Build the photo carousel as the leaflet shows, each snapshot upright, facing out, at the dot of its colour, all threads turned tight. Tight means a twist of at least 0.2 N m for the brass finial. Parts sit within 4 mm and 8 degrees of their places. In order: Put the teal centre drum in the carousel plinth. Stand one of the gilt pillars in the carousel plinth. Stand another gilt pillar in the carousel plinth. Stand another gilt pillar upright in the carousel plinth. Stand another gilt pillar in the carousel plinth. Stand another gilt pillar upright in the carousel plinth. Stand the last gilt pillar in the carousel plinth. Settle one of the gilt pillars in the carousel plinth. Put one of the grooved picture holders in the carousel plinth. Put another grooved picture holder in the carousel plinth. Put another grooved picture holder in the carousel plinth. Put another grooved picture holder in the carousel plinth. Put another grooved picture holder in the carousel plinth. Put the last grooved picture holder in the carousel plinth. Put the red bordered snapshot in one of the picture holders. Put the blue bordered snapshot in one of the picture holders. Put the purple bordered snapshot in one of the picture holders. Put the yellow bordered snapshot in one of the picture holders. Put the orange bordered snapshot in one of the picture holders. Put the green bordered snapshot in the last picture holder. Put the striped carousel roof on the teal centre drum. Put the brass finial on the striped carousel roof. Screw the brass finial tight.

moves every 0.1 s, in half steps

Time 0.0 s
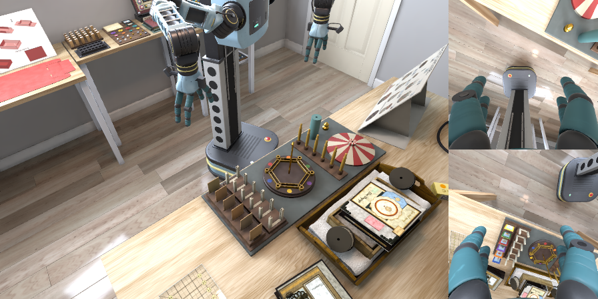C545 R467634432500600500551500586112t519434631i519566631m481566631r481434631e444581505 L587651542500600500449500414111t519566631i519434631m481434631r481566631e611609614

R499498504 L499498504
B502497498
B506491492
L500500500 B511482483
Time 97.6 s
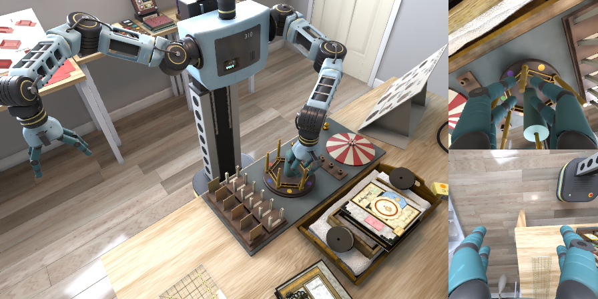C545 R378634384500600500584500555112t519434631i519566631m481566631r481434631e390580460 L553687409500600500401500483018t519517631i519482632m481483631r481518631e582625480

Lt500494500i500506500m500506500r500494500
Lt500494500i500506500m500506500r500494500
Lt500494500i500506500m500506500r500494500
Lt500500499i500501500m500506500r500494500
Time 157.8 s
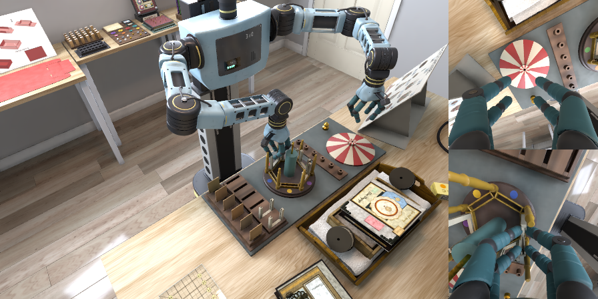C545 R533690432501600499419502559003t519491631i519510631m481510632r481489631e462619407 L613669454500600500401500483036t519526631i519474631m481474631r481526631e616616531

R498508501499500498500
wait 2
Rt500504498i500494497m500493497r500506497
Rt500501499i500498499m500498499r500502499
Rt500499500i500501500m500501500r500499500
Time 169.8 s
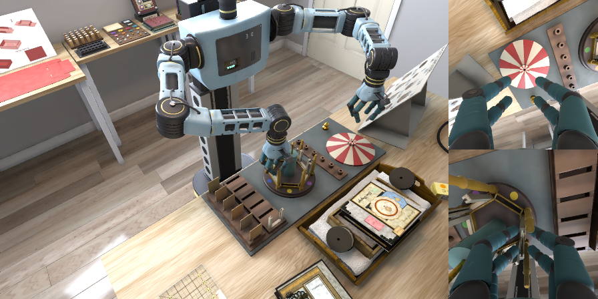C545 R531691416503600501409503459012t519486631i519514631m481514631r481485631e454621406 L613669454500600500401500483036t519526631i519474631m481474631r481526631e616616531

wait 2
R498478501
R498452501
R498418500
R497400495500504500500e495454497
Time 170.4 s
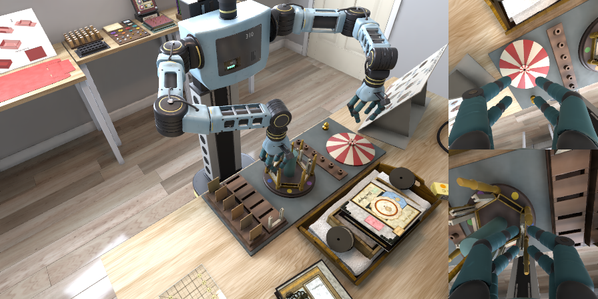C545 R531684416503600501409503459012t519486631i519514631m481514631r481485631e454618405 L613669454500600500401500483036t519526631i519474631m481474631r481526631e616616531

R495402478502520500500e495454497
R494418457501538502500
R493454432501560502500
R491488415501576502500
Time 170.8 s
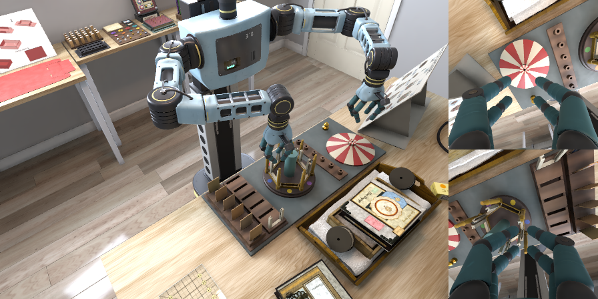C545 R530670410502600501403503476012t519486631i519514631m481514631r481485631e452612405 L613669454500600500401500483036t519526631i519474631m481474631r481526631e616616531

R488522402501588502500
R487544396500594502500
R486556391499596504500
R487560389499598504500
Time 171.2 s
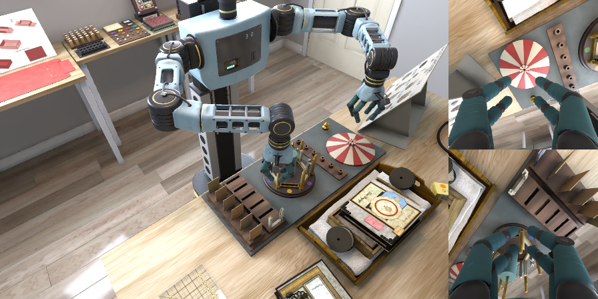C545 R528675392501600501404501529012t519486631i519514631m481514631r481485631e452614405 L613669454500600500401500483036t519526631i519474631m481474631r481526631e616616531

R488558392498596501500
R488556400498590501500
R489550421496572501500
R492542444496552501500
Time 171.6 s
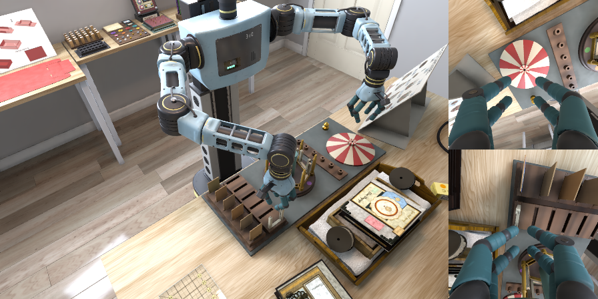C545 R527685375500600502432499573012t519486631i519514631m481514631r481486631e457619406 L613669454500600500401500483036t519526631i519474631m481474631r481526631e616616531

R495528472496528501500
hold
hold
R498500501
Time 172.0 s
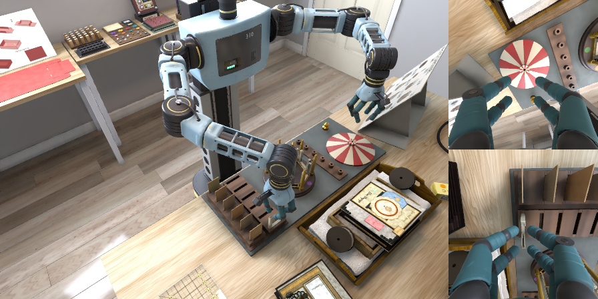C545 R526689371500600500442500581012t519486631i519514631m481514631r481486631e459620406 L613669454500600500401500483036t519526631i519474631m481474631r481526631e616616531

hold
hold
hold
R498510501t500497500i500503500m500503500r500497500
R498522501
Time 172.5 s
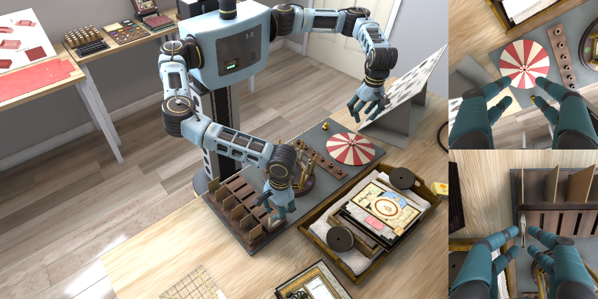C545 R526689371500600500441500581014t519484631i519515631m481515631r481485631e459620406 L613669454500600500401500483036t519526631i519474631m481474631r481526631e616616531

R498530501
R500528502r500499500
R498518501
R498508501
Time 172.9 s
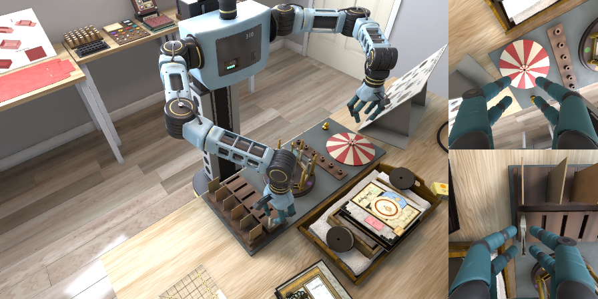C545 R526694371500600500441500581018t519483631i519517631m481517631r481483631e460623407 L613669454500600500401500483036t519526631i519474631m481474631r481526631e616616531

hold
hold
Rt500504500i500494500m500495500r500505500
hold
Rt500504500m500495500r500505500
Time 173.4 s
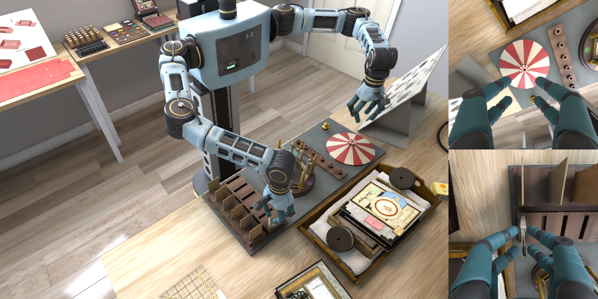C545 R526694371500600500441500581010t519486631i519513631m481514631r481486631e460623407 L613669454500600500401500483036t519526631i519474631m481474631r481526631e616616531

Rt500504500i500494500m500495500r500505500
Rt500504500i500494500m500495500r500505500
Rt500504500i500494500m500495500r500505500
Rt500501500i500497499m500499499r500502499
Rt500503498i500493496m500494497r500507497
Rt500505498i500490495m500492496r500509496
Rr500509496
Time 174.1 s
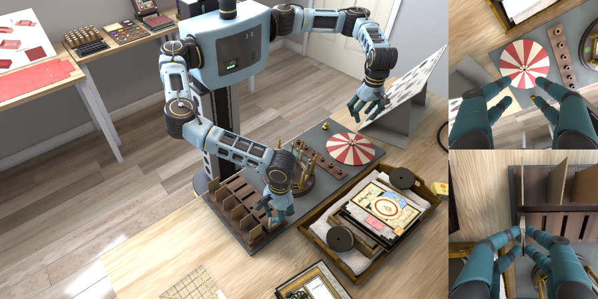C545 R526694371500600500441500581004t519489631i519509631m481510631r481490631e460623407 L613669454500600500401500483036t519526631i519474631m481474631r481526631e616616531

Rt500505498
R500494502
R500488502
R500482502
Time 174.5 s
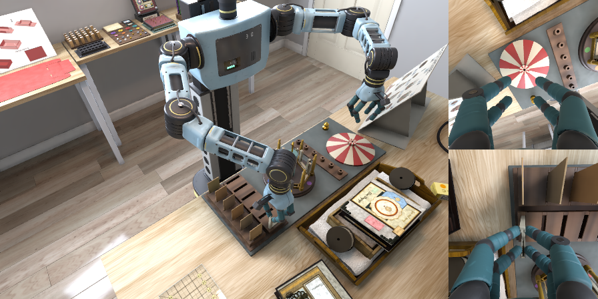C545 R526693371500600500441500581004t519489631i519509631m481510631r481490631e460622407 L613669454500600500401500483036t519526631i519474631m481474631r481526631e616616531

R498480501
hold
hold
R498496501
hold
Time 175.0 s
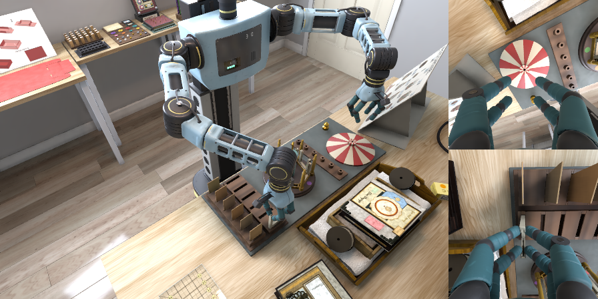C545 R526691371500600500441500581004t519489631i519509631m481510631r481490631e459621406 L613669454500600500401500483036t519526631i519474631m481474631r481526631e616616531

hold
R500480506500504500500
R505460514500512500500
R512434532500528500500
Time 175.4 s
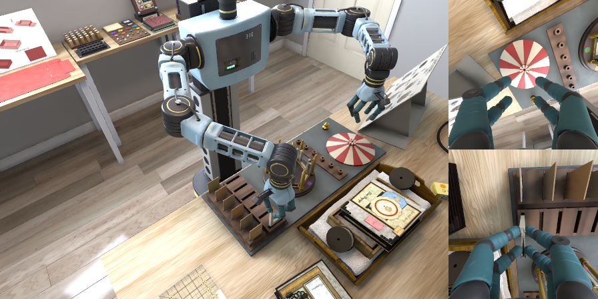C545 R527687372500600500445500583004t519489631i519509631m481510631r481490631e459620406 L613669454500600500401500483036t519526631i519474631m481474631r481526631e616616531

R520420551500546500500
R527406565500558500500e503454497
R531400572502566500500
R532396576502568500500
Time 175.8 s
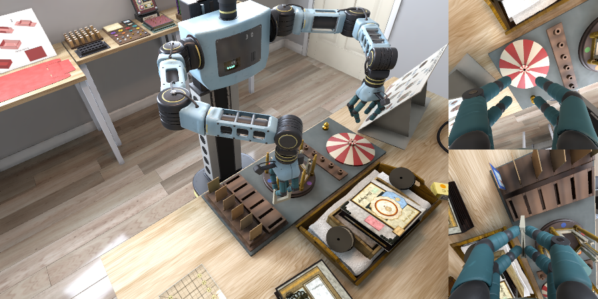C545 R532672382500600499475501597004t519489631i519509631m481510631r481490631e458613406 L613669454500600500401500483036t519526631i519474631m481474631r481526631e616616531

R532396576502570500500
R532404576502562500500
R533418574502552500500
R534450577502532500500
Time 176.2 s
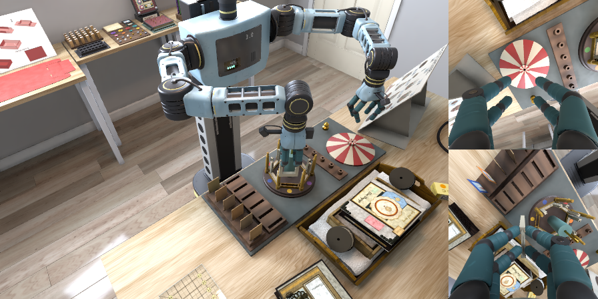C545 R537656395500600499510501599004t519489631i519509631m481510631r481490631e461606406 L613669454500600500401500483036t519526631i519474631m481474631r481526631e616616531

R534484579
R528524569502506500500
R521558555
R512588534
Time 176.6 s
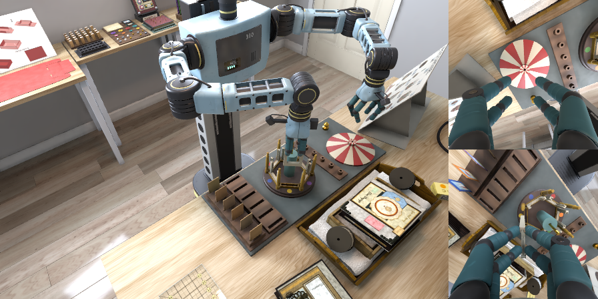C545 R542659405499600500515501599004t519489631i519509631m481510631r481490631e466606407 L613669454500600500401500483036t519526631i519474631m481474631r481526631e616616531

R506608518
R499618506
R498614501
R496594501
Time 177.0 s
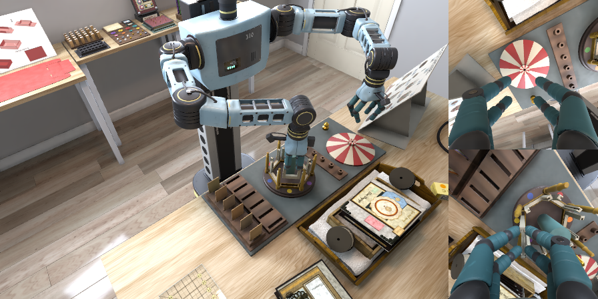C545 R543680407499600500515500599004t519489631i519509631m481510631r481490631e467615408 L613669454500600500401500483036t519526631i519474631m481474631r481526631e616616531

R498568501
R498540501
hold
hold
